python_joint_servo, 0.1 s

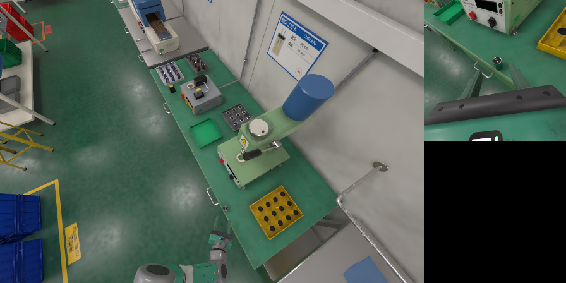R joints 128 -50 4 87 -110 64 -138, 163 -48 97, 61 -54 -58, -67 -75 0, 58. Torso joints 506. Base. Camera 253 -29 998, 37 -20 -91, -48 -88 0
arm.servo_j([2.240, -0.881, 0.064, 1.524, -1.925, 1.112, -2.409])
arm.gripper.move(0.058)
torso.move(0.506)
base.move(0.000, 0.000, 0.000)

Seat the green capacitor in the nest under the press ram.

arm.servo_j([2.239, -0.859, 0.090, 1.441, -1.895, 1.103, -2.473])
torso.move(0.507)
